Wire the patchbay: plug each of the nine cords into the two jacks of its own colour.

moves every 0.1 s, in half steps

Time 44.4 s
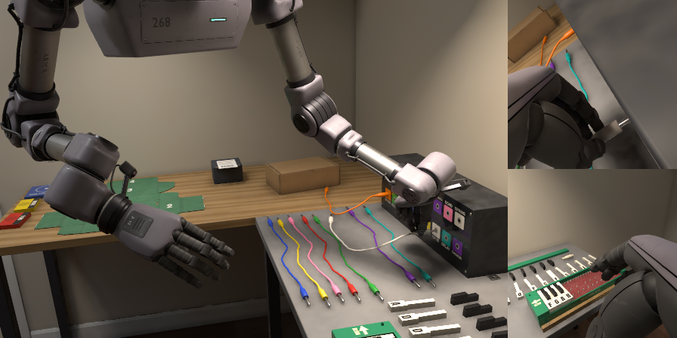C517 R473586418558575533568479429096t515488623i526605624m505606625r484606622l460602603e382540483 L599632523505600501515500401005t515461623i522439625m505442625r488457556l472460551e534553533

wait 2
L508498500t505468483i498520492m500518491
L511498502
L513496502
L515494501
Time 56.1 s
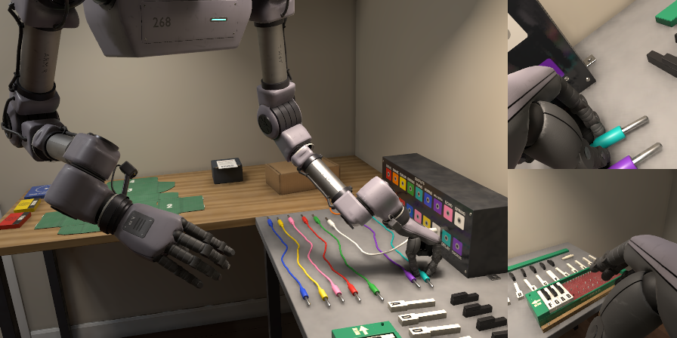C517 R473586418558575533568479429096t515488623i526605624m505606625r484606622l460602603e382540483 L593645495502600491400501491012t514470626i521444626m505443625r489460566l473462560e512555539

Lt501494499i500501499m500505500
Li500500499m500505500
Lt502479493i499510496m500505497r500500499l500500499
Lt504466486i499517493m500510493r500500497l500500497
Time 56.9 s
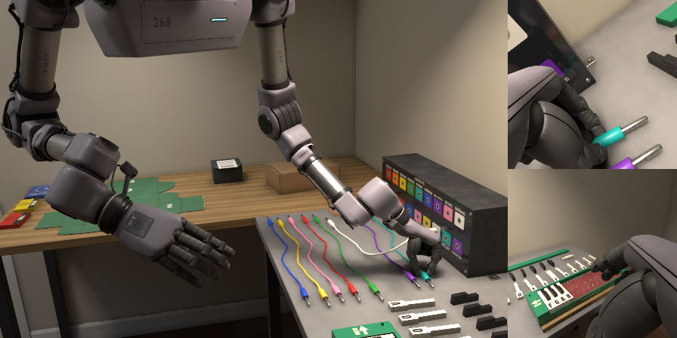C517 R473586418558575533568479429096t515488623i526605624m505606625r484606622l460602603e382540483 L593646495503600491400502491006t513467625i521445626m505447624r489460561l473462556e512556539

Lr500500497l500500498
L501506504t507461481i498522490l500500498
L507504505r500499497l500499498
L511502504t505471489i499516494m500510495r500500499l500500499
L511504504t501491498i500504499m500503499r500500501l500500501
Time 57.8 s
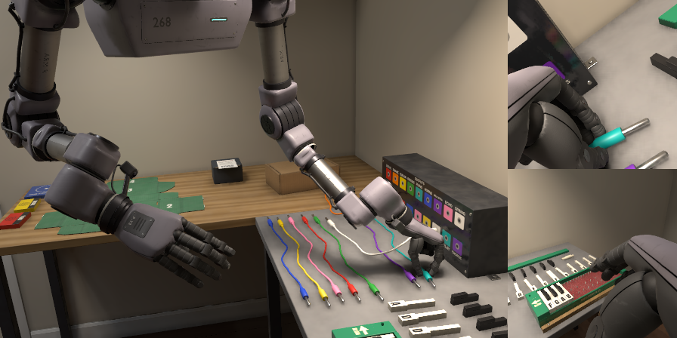C517 R473586418558575533568479429096t515488623i526605624m505606625r484606622l460602603e382540483 L595646495503600491400502491009t513470625i521445626m505446625r489460561l473462556e514556539

Lt506461484i498521491m500515492r500499500l500499500
Lt506458480i498523489m500516490r500500497l500500498
Lm500516490r500500497l500500498
Lt507459480r500500497l500500498
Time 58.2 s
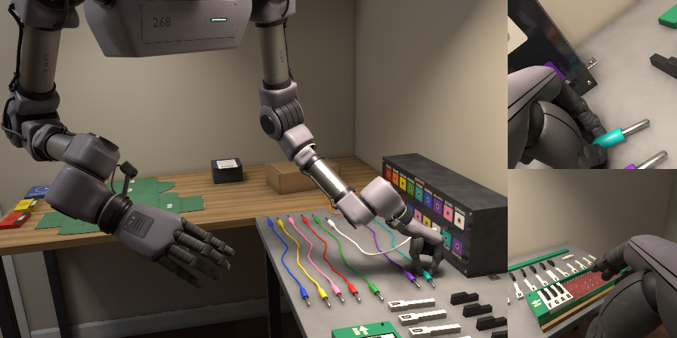C517 R473586418558575533568479429096t515488623i526605624m505606625r484606622l460602603e382540483 L595645495503600491400502491006t513467625i521446626m505447625r489460561l473462556e514555539

Lm500516491l500500498
Lr500499497l500499498
hold
Lr500499498l500499498
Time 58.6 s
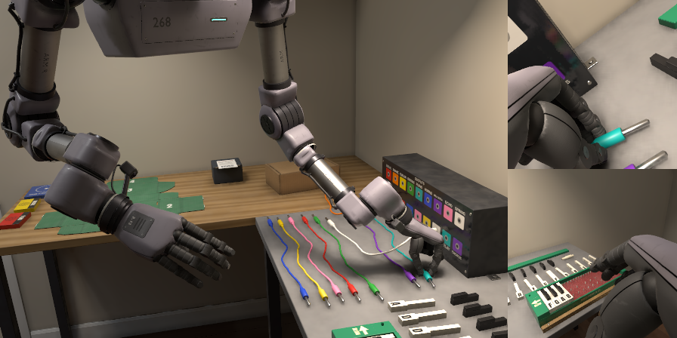C517 R473586418558575533568479429096t515488623i526605624m505606625r484606622l460602603e382540483 L595645495503600491400502491006t513467625i521446626m505447625r488459557l473461553e514556539

L500500502
L500494502
L500486500t507459480r500499499l500499499
L500478498
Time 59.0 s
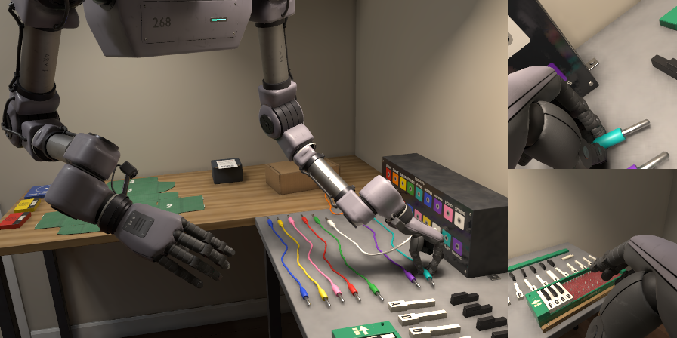C517 R473586418558575533568479429096t515488623i526605624m505606625r484606622l460602603e382540483 L595645496503600491400502491006t512467625i521446626m505447625r488458556l472460552e513555540

L498480498
L500484500
L500492500
hold
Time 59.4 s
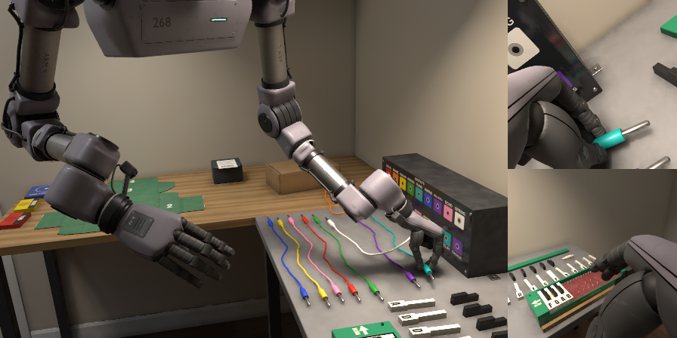C517 R473586418558575533568479429096t515488623i526605624m505606625r484606622l460602603e382540483 L595641495503600492400502491006t512467625i521446626m505447625r488457556l472460551e512555541

hold
hold
L500492500
L500484500500498500500
L496470501500494500500
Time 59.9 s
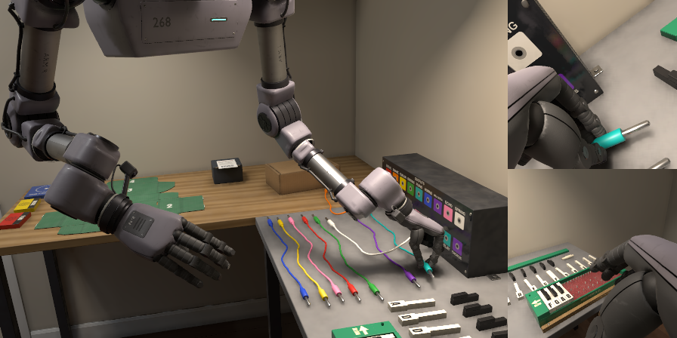C517 R473586418558575533568479429096t515488623i526605624m505606625r484606622l460602603e382540483 L595639495503600491400502491006t512467625i521446626m505447625r488457556l472460551e512555542

L492458500500486500500
L486454501500468502500
L482456502500452502500
L481462506500440500500
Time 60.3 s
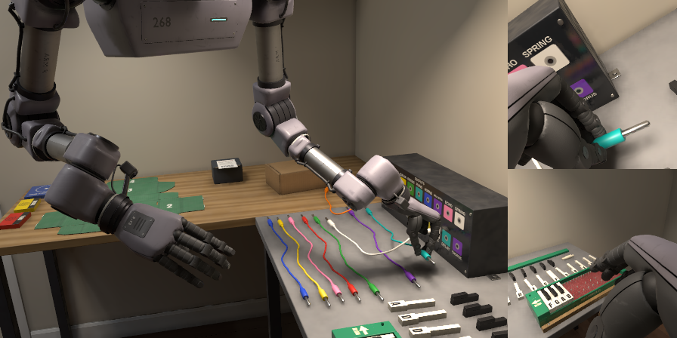C517 R473586418558575533568479429096t515488623i526605624m505606625r484606622l460602603e382540483 L592630496504600492405501470006t512467625i521446626m505447625r488457556l472460551e508555542

L482466510500434500500
L482472514500430500500
L483474518500428502500
L484480523500428502500
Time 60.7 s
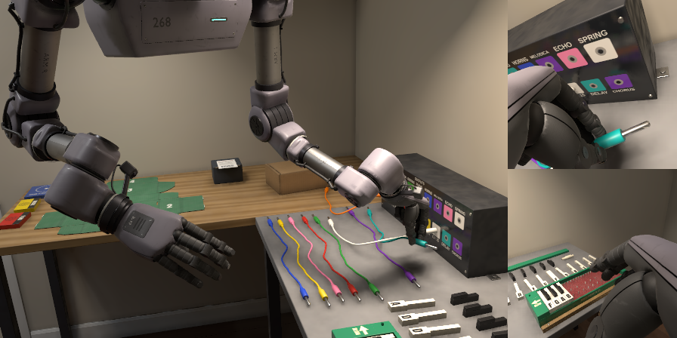C517 R473586418558575533568479429096t515488623i526605624m505606625r484606622l460602603e382540483 L588624499507600494430501429005t511467625i521446626m505447625r488457556l472460551e507556536

L489486529500428500500
L492498532500428500500
L496508533500428502500
L502518530500430502500
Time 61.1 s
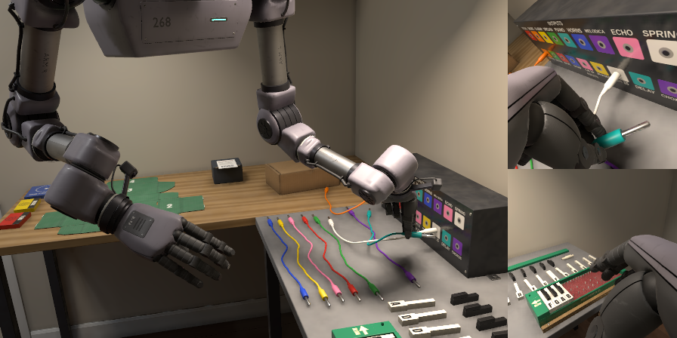C517 R473586418558575533568479429096t515488623i526605624m505606625r484606622l460602603e382540483 L587622504509600497467500405005t511467625i521446626m505447625r488457556l472460551e513557531

L507524527500432502500
L511532522502446502500
L512534518502462502500
L510528510500480500500
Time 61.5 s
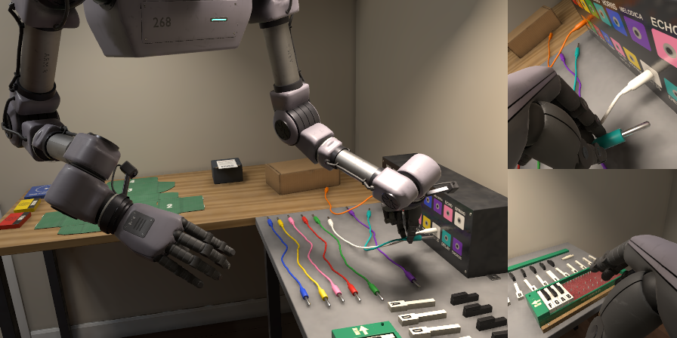C517 R473586418558575533568479429096t515488623i526605624m505606625r484606622l460602603e382540483 L588628510509600501510500400005t511467625i521446626m505447625r488457556l472460551e523557527

L509518504500492500500
L504510501
hold
hold
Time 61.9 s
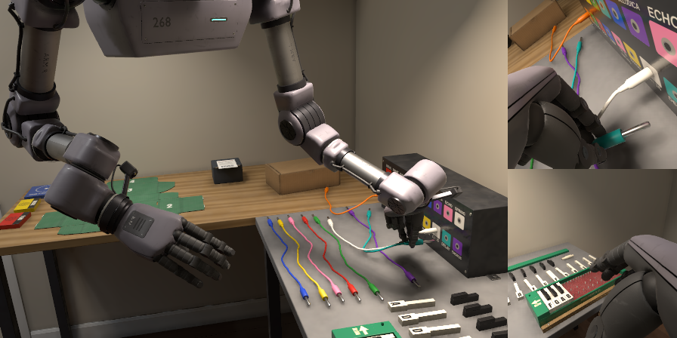C517 R473586418558575533568479429096t515488623i526605624m505606625r484606622l460602603e382540483 L590632510509600502516500401005t511467625i521446626m505447625r488457556l472460551e525557526

hold
L511500502498492502500
L524498506499484504500
L536496507499478506500
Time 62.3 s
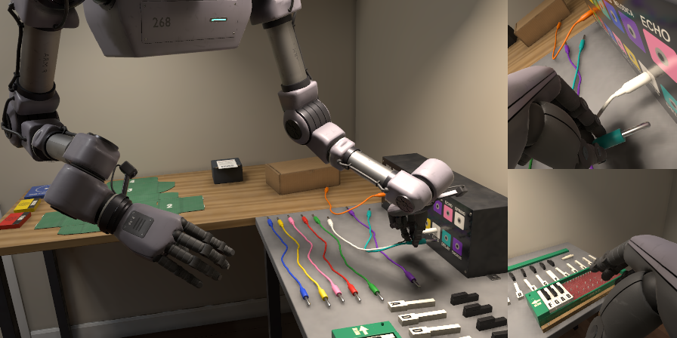C517 R473586418558575533568479429096t515488623i526605624m505606625r484606622l460602603e382540483 L593631511507600502523500403005t511467625i521446626m505447625r488457556l472460551e528556525

L538498507498478509500
L532500506499484506500
L525500503500492502500
L517500503
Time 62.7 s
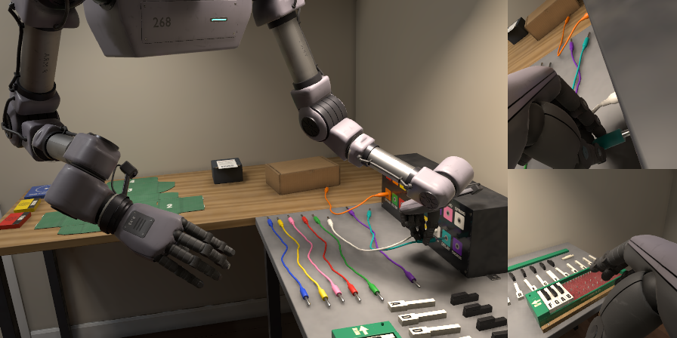C517 R473586418558575533568479429096t515488623i526605624m505606625r484606622l460602603e382540483 L599632512503600502533501406005t511467625i521446626m505447625r488457556l472460551e538554521

L515500501
hold
L504500499
hold
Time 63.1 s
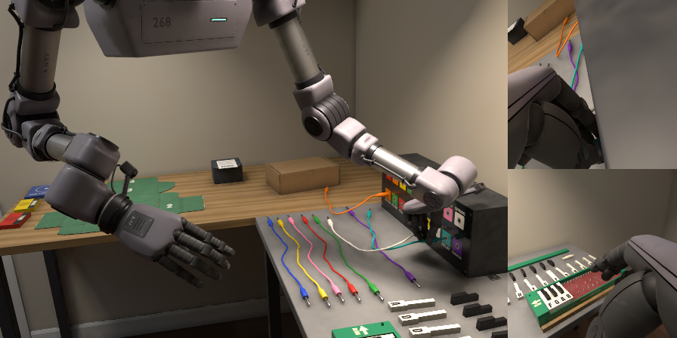C517 R473586418558575533568479429096t515488623i526605624m505606625r484606622l460602603e382540483 L600632513503600502533501406005t511467625i521446626m505447625r488457556l472460551e539553520

hold
L504500501t509458479i498523489m500518489
L511500502
L515498503t509457478
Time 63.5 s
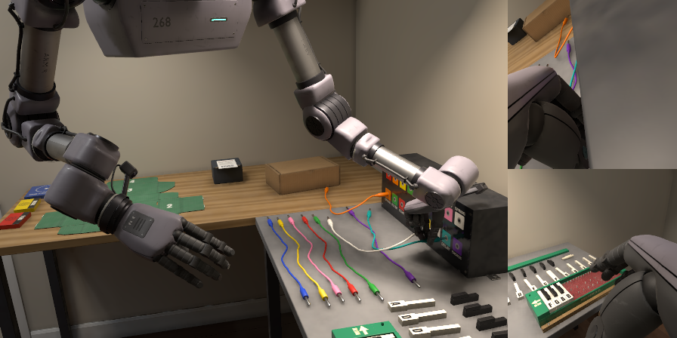C517 R473586418558575533568479429096t515488623i526605624m505606625r484606622l460602603e382540483 L601632513503600502533501406005t511467625i521446626m505447625r488457556l472460551e540553520

L515496501
L515496501
L514496499
hold
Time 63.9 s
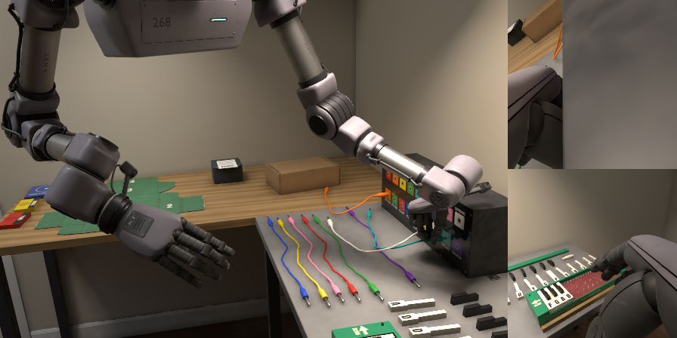C517 R473586418558575533568479429096t515488623i526605624m505606625r484606622l460602603e382540483 L603631513503600502533501406005t511467625i521446626m505447625r488457556l472460551e542552519

L508498500
hold
hold
hold
L502500502t510454475i498526487m500520487
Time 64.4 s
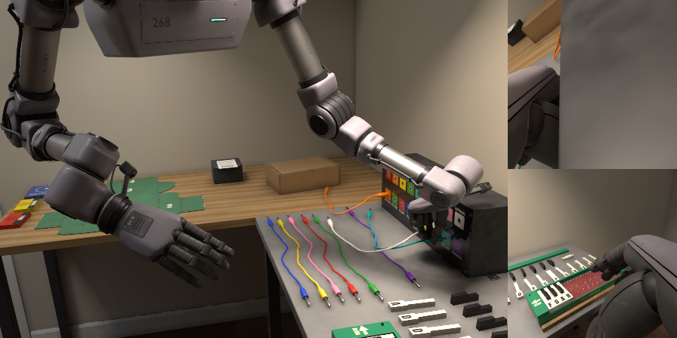C517 R473586418558575533568479429096t515488623i526605624m505606625r484606622l460602603e382540483 L603631513503600502533501406005t511467625i521446626m505447625r488457556l472460551e542552519

L500502502t510453474m500521487
L498504502i498527487
Lt510455476i498525488
L500502500t508464484i499518492m500514492r500501502l500501501
